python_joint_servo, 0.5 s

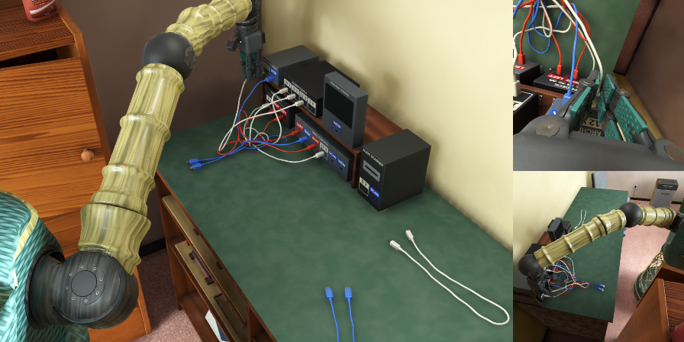R joints 120 5 -14 42 7 -75 42, 1011 -396 980, 4 -6 -100, 81 58 0, 10. Torso joints 496. Base. Camera -583 -614 1862, 78 11 -62, 11 -99 -3
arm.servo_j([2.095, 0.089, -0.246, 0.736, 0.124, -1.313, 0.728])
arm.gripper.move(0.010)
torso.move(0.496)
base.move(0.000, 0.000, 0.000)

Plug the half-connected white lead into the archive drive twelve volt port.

arm.servo_j([2.070, 0.100, -0.247, 0.683, 0.124, -1.340, 0.726])
arm.gripper.move(0.000)
